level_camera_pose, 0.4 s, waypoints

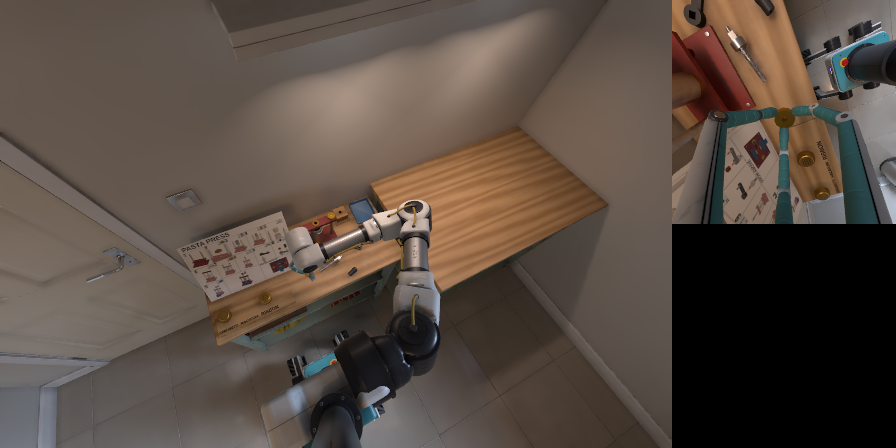R -118 1071 374, 0 100 0, -47 0 -88, 25, tips 0 -18 198, 17 10 198, -17 10 199. Camera 1212, 0 87 49, 100 0 0
R470768344500600500453500412025t500500500i500500500m500500500

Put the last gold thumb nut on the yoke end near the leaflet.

R465747366500600500542500409010t500513495i480490492m520489492
